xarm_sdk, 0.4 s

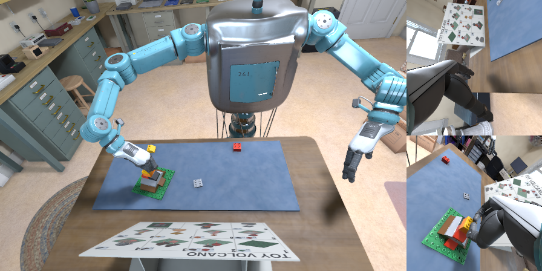R 494 -433 101, 0 0 -100, 38 93 0, 0, tips 18 37 104, 19 58 106, 6 44 65. L 561 241 156, 28 20 -94, -57 82 0, 96, tips 15 12 123, 21 -106 124, 4 -106 125. Base. Camera 884 -181 685, -68 -6 -73, 1 100 -9
right.set_servo_cartesian([494.4, -433.0, 101.0, -179.8, 0.0, 157.9])
right.set_gripper_position(0)
right.move_thumb(18.0, 37.4, 104.4)
right.move_index(18.8, 57.6, 106.2)
right.move_middle(6.0, 44.0, 65.3)
left.set_servo_cartesian([560.8, 240.9, 156.2, 180.0, 20.2, -145.0])
left.set_gripper_position(850)
left.move_thumb(15.2, 11.9, 123.1)
left.move_index(21.2, -105.6, 124.3)
left.move_middle(4.1, -106.1, 125.3)
base.move(0.0, 0.0, 0.0)

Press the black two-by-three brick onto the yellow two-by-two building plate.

right.set_servo_cartesian([471.9, -448.4, 122.7, -179.9, 0.1, 157.9])
right.set_gripper_position(31)
right.move_thumb(18.0, 33.7, 106.0)
right.move_index(17.8, 60.6, 107.6)
right.move_middle(6.1, 43.5, 72.0)
left.set_servo_cartesian([561.0, 241.2, 156.4, 180.0, 20.2, -145.0])
base.move(0.1, 0.1, 0.0)
